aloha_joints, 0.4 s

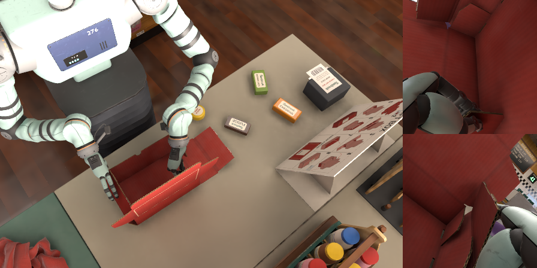R joints 2 18 -35 133 0 -91 75, 392 -133 77, 35 3 -94, 93 -14 34, 81, tips 13 -31 89, 19 111 89, 3 111 90. L joints 30 29 -40 110 39 -74 16, 479 75 44, 36 15 -92, -57 82 -9, 0, tips 10 -34 103, 18 -42 105, 5 -43 104. Torso joints 254. Base. Camera 830 -90 1123, -36 25 -90, 55 83 1
[0.522, 0.512, -0.699, 1.925, 0.679, -1.284, 0.282, 0.00, 0.010, -0.034, 0.103, 0.018, -0.042, 0.105, 0.005, -0.043, 0.104, 0.031, 0.311, -0.603, 2.329, 0.008, -1.589, 1.304, 1.00, 0.013, -0.031, 0.089, 0.019, 0.111, 0.089, 0.003, 0.111, 0.090, 0.254, 0.000, 0.000, 0.000]

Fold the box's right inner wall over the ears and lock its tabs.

[0.521, 0.512, -0.706, 1.897, 0.680, -1.261, 0.269, 0.00, 0.019, -0.070, 0.080, 0.014, -0.014, 0.087, 0.004, -0.032, 0.098, 0.043, 0.297, -0.624, 2.307, -0.038, -1.586, 1.311, 1.00, 0.013, -0.027, 0.093, 0.018, 0.106, 0.094, 0.003, 0.106, 0.094, 0.253, 0.000, 0.000, 0.000]
